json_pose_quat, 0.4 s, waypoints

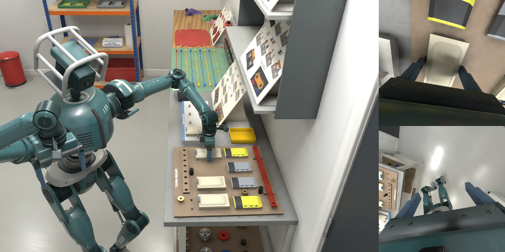R 349 -305 402, 0 1 -100, -30 -95 -1, 110. L 389 435 27, -1 0 -100, 63 -78 0, 85. Base. Camera 1092 -704 1094, -48 67 -56, 81 59 1
{"right": {"position": [0.349, -0.305, 0.402], "rotation": [0.003, -0.989, 0.150, -0.001], "gripper": 0.110}, "left": {"position": [0.389, 0.435, 0.027], "rotation": [0.001, -0.943, -0.332, 0.002], "gripper": 0.085}, "base": [0.000, 0.000, 0.000]}

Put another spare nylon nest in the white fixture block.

{"left": {"position": [0.390, 0.435, 0.027], "rotation": [-0.001, -0.943, -0.331, -0.001], "gripper": 0.043}}
